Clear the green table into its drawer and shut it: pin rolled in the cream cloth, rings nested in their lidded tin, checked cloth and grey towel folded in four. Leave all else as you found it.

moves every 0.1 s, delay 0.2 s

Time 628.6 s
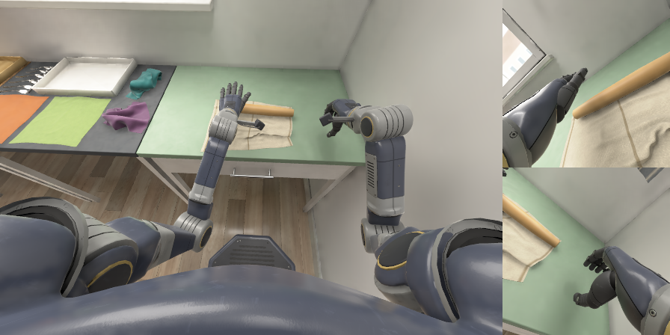C560 R568606353501597526505474596060t515509624i521584625m504584625r488584622l473587609e587619265 L487617379503586551495551414029t558397574i527358600m504346602r482355597l460377585e458628269 E503560

hold
hold
Lt498499500
Lt499499500
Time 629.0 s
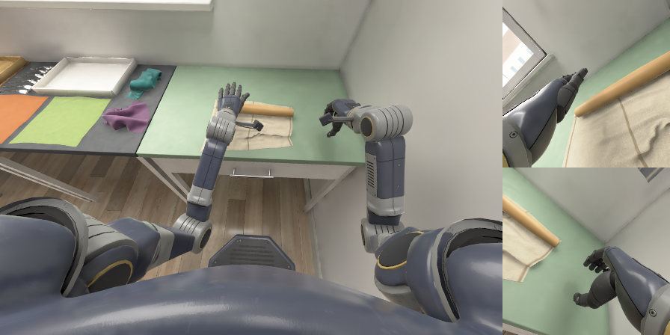C560 R567606353501597526505474596060t515509624i521584625m504584625r488584622l473587609e587619264 L487618379502586550495550414029t557397574i527358599m504346602r482355597l460377585e458628269 E503560

L499499499t501500500
hold
Lt500500501
hold
hold
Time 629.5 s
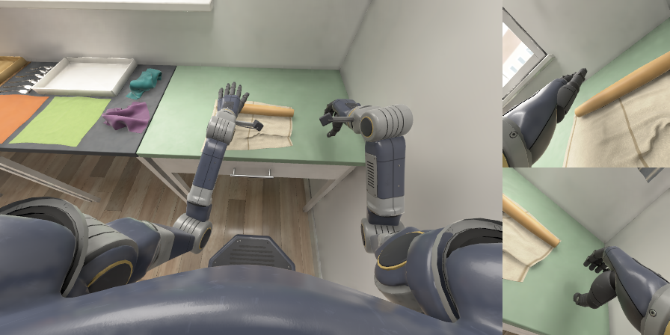C560 R568606353501597526505474596060t515509624i521584625m504584625r488584622l473587609e587619264 L487617379502586550495550414029t557396574i527358599m504346602r482355597l460377585e458627269 E503560

R499499499 Lt501500500
R496498500501499500500 Lt500500499
R491496501502498501500e493503503 Lt499500500
R485495502503496501500e487505505 Lt497499500
R481494502503495502500e483506505 Lt494498500
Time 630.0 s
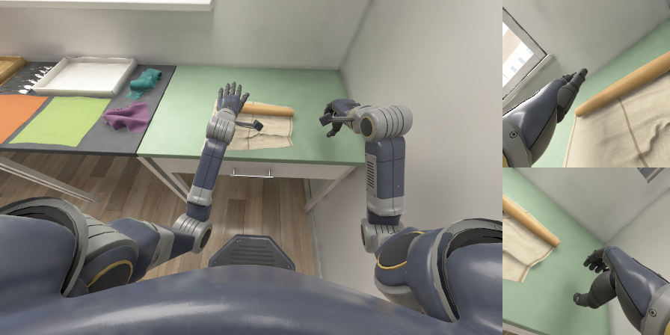C560 R566606354501596527505473596060t515509624i521584625m504584625r488584622l473587609e586620265 L486617379502586550495550414029t557397574i527358599m504346602r482355597l460377585e458628269 E503560

R477494502504495502500e479507505 Lt498499500
R473494502504494502500e475508504 Lt502500500
R471496500504493502500e472509502
R471498498504493503500e470510499
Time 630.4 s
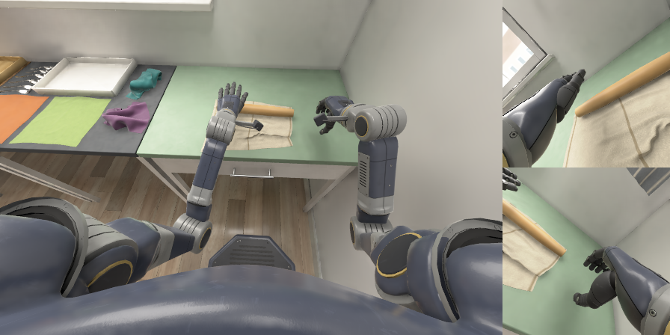C560 R558604355496595532498468595060t515509624i521584625m504584625r488584622l473587609e577622267 L486617379502586550495550414028t553395574i527358599m504346602r482355597l460377585e458627269 E503560

R472501496503493502500e470510495 Lt501500500
R473504494503493501500e471508492 Lt500501500
R475508492502493501500e473508488 Lt499500500
R478511491501494500500e476507486 Lt497499500
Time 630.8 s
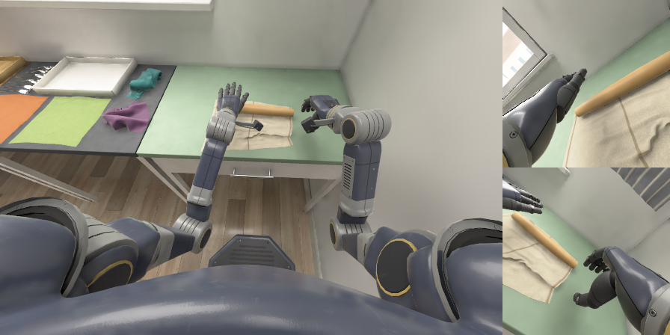C560 R547603355490593535490464593060t515509624i521584625m504584625r488584622l473587609e567626266 L487618379502586550495550414029t556396574i527358599m504346602r482355597l460377585e458627269 E503560

R481512490500495499500e479505485 Lt498499500i500498497
R484513489499495498500e483504485 Lt496498500
R488513489499496497500e487504485 Lt501500500
R491512489499496497500e490503486
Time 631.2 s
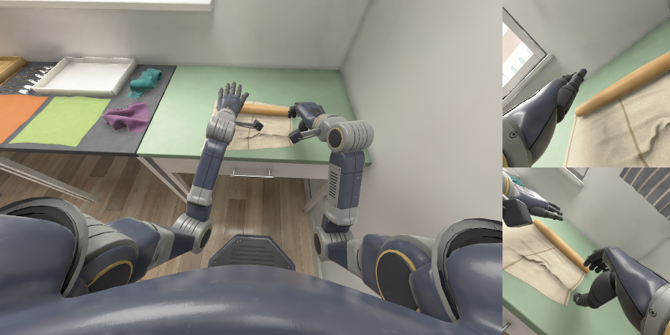C560 R536608351487593535481463591060t515509624i521584625m504584625r488584622l473587609e555629259 L487617379502586550495550414028t554396574i527358599m504346602r482355597l460377585e458627269 E503560

R493511491499497497500e493503488
R495509493500498498500e495502490 Lt502501500
R497506494500498498500
Lt501500500
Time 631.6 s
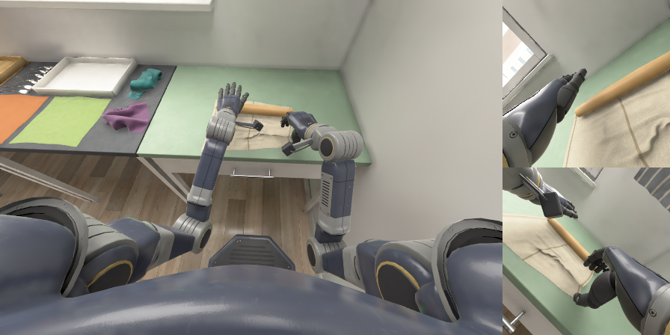C560 R532614347489594533475465590060t515509624i521584625m504584625r488584622l473587609e552630253 L487618379502586550495550414028t555396574i526359600m504346602r482355597l460377585e458628269 E503560

R499500498 Lt499500500
hold
Lt498499500
hold
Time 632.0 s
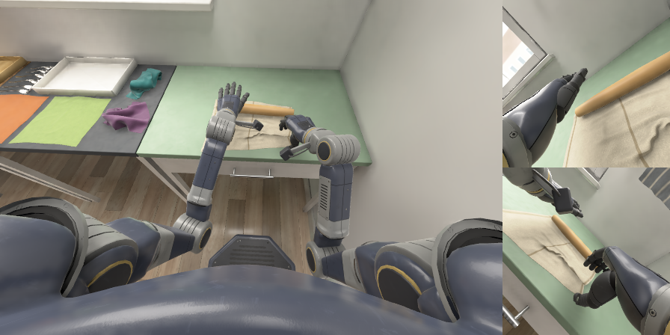C560 R532615346490594533473466590060t515509624i521584625m504584625r488584622l473587609e552630252 L487617379502586550495550414029t557397574i526359600m504346602r482355597l460377585e458627269 E503560

Lt500500501i500501500r500499498
Lt512509505i499507507m500504504r500499499
Lt523534521i497517515m500514513r502506506l501502503
Lt512563538i496524517m500529519r503516514l504506508
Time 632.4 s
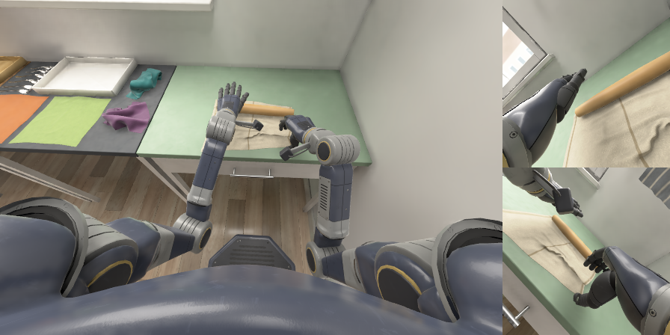C560 R532615346490594533473466590060t515509624i521584625m504584625r488584622l473587609e552630252 L487617379502586550495550414028t556397575i526361602m504346602r482355598l460377585e458627269 E503560

Lt477585544i496525514m500540518r504529520l508510512
Lt444580530i498517509m500531511r503525515l510517515
Li499508503m500518504r502517509l507512510
Lt470530499r501511504l504507505
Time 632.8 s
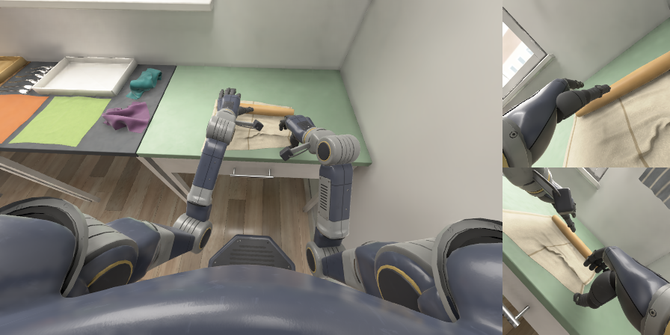C560 R532615346490594533473466590060t515509624i521584625m504584625r488584622l473587609e552630252 L487617379502586550495550414068t561470620i522391623m504383623r486377616l466385594e458627269 E503560

Lt490514497
Lt493507498
Rt500499500i500501500m500501500r500501500l500501500 Lt495499500i500503501m500502500r501503500l501501501
R500504498t500495500i500504500m500505500r500505500l500504499 L508497506496501500500t497496501i500506502m500501500r500505500l501503502
